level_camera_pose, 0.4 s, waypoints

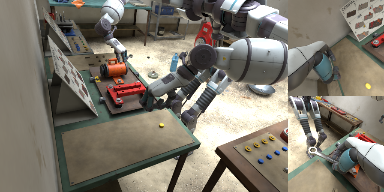R -95 555 1196, 13 98 17, 76 1 -65, 14, tips 20 40 153, 34 73 154, 9 75 154. L 98 436 540, 0 100 0, 93 0 36, 10, tips 24 -37 133, 26 -80 135, 9 -54 93. Base. Camera 608, 7 57 82, 99 -12 0
R476639549513598517576501435014t500500500i500500500m500500500 L525609385500600500593500536010t500500500i500500500m500500500 B500500500

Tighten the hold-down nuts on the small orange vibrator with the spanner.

R477639548514598516575501433001t504523492i498492497m499490496 Lm500500499
